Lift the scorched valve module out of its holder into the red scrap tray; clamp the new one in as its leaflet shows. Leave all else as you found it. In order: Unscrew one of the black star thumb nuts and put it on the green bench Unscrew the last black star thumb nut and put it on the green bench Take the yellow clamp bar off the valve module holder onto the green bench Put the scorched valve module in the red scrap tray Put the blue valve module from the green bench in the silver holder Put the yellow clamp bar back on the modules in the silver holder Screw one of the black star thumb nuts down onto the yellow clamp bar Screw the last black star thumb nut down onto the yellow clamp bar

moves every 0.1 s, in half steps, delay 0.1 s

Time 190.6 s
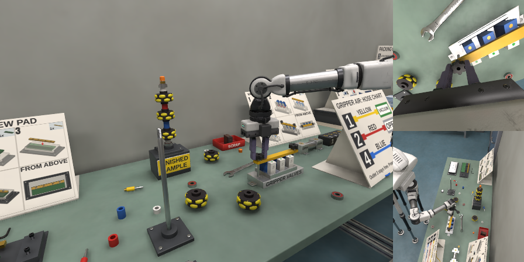C516 R551578414500600500598500520029e633512378

R500500500500526500500
R500500500500528500500
R500500500500522500500
hold
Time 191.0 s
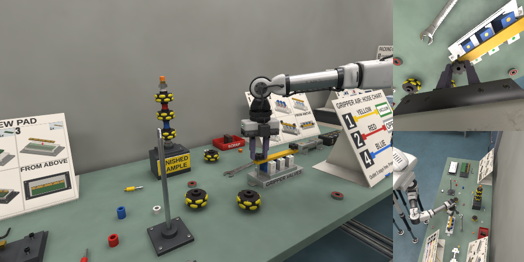C516 R551578414500600500600500508031e633511378

hold
R500500500500504500515
R500500500500504500513
hold
hold
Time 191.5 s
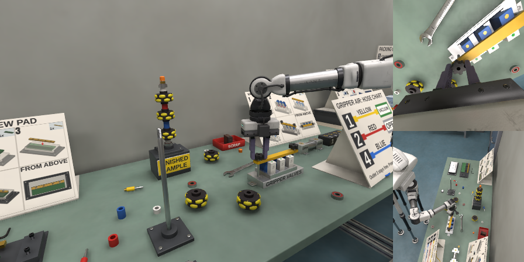C516 R551578414500600500600500505031e633511378

hold
hold
hold
hold
R500484500
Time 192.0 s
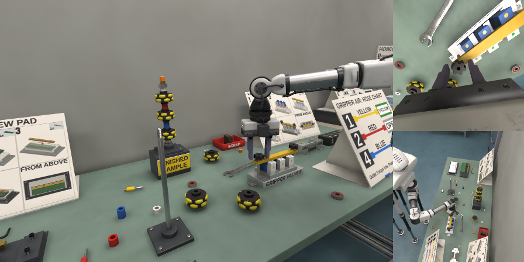C516 R551578414500600500600500503044e633511378

R500464500503500501536
R499438503512500501500
R499422507523500502500
R499422512537500502500
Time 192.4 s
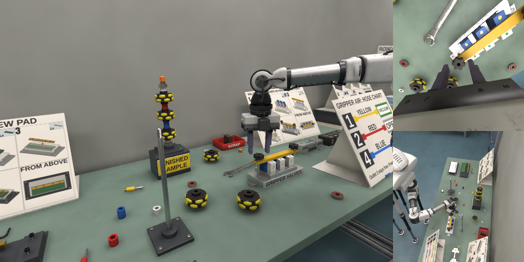C516 R551571414499600504600500503052e634507377

R498430514548500503500
R499436516555500502500e525462464
R501438515555500502500
R499448512546500502500
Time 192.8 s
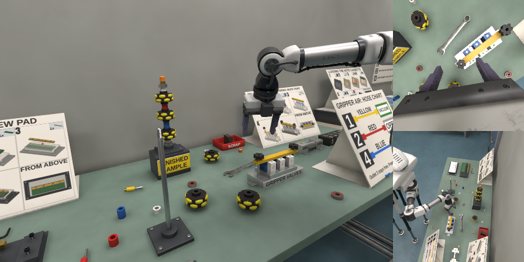C516 R550556417497593536600501503080e638497370

R497462508535498503500
R498480505519498502500
R499492503507500501500
hold
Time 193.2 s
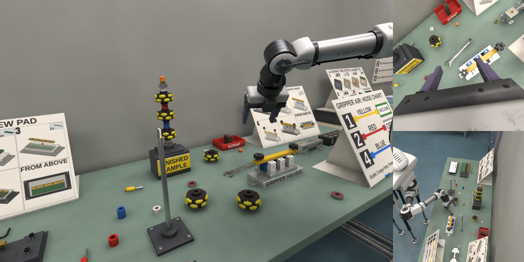C516 R550547419495581559600503504080e641493365

hold
hold
hold
hold
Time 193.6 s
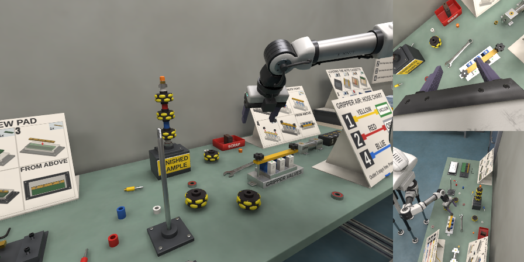C516 R550547419495581559600503504080e641493365

hold
hold
hold
hold
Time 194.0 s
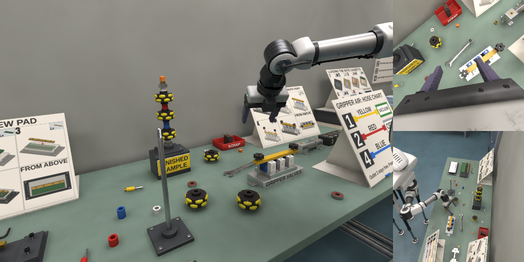C516 R550547419495581559600503504080e641493365

done
